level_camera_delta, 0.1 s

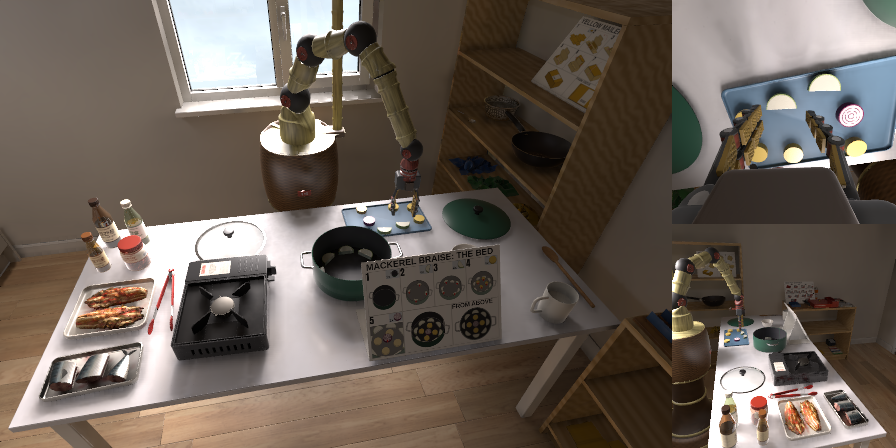R 270 939 1235, 0 100 0, -100 0 -4, 69. Base. Camera 1022, 0 63 77, 100 1 0

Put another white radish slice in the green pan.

R503504504500499499500 B500500500
